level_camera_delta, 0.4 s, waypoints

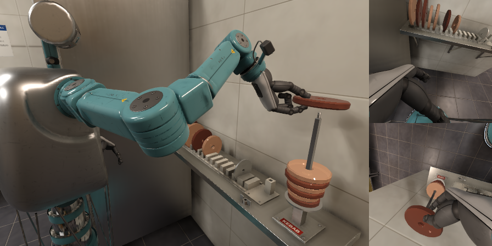R 302 98 485, 100 9 0, -9 100 -3, 0, tips 16 41 124, 15 67 125, 6 45 63. L -372 453 837, 32 65 -69, -59 -44 -68, 96, tips 15 12 123, 21 -106 124, 4 -106 125. Base. Camera 509, -1 31 95, 100 2 0

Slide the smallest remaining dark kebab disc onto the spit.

R503500495500500499501t505529485i506469486m500499500 L500500500501500500500 B500500500
